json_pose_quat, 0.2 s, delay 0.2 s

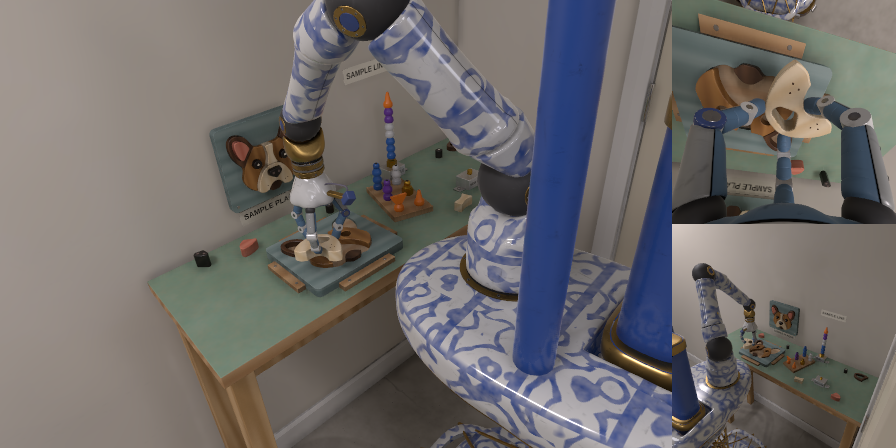R 416 108 89, -1 0 -100, 38 93 0, 48, tips 0 -32 146, 29 16 146, -27 15 146. Base. Camera -245 599 622, 66 -54 -52, -68 -72 -12
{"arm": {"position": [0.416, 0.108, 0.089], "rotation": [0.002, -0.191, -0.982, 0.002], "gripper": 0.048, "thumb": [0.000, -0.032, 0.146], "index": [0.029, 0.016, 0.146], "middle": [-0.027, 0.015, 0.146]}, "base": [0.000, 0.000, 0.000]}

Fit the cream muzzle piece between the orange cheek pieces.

{"arm": {"position": [0.425, 0.065, 0.086], "rotation": [0.002, 0.114, -0.993, 0.001], "gripper": 0.033, "thumb": [0.000, -0.025, 0.145], "index": [0.019, 0.010, 0.143], "middle": [-0.019, 0.011, 0.144]}}
